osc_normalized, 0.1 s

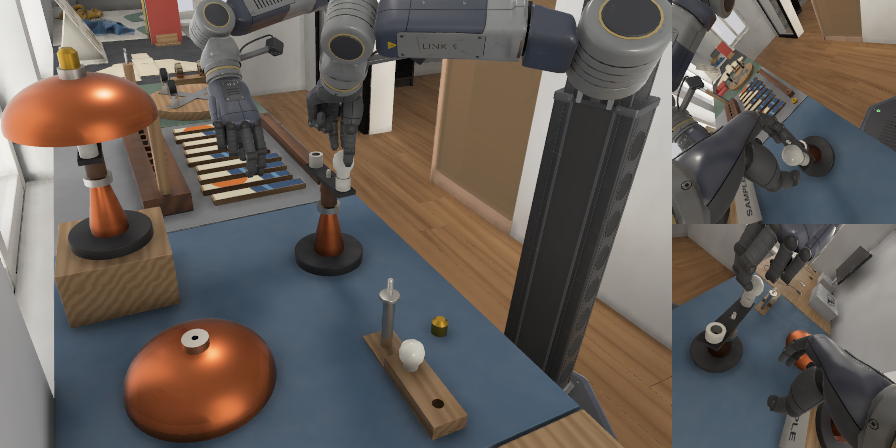R 505 -338 974, 0 0 -100, 33 94 0, 55, tips 15 12 124, 24 81 125, 7 81 125, -10 40 66, -21 39 60. L 422 -188 1019, 0 1 -100, 54 84 1, 52, tips 15 -13 125, 23 -80 125, 6 -80 125, -10 -41 65, -22 -40 59. Base. Camera 977 381 1348, -59 -63 -51, -73 69 0

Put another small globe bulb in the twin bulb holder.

[0.014, 0.131, 0.029, 0.005, -0.001, -0.045, -0.13, 0.000, 0.000, 0.000, 0.000, 0.000, 0.000, 0.000, 0.000, 0.000, 0.000, 0.000, 0.000, 0.000, 0.000, 0.000, -0.023, 0.065, 0.039, 0.000, 0.000, 0.000, -0.13, 0.000, 0.000, 0.000, 0.000, 0.000, 0.000, 0.000, 0.000, 0.000, 0.000, 0.000, 0.000, 0.000, 0.000, 0.000, 0.000, 0.000, 0.000]
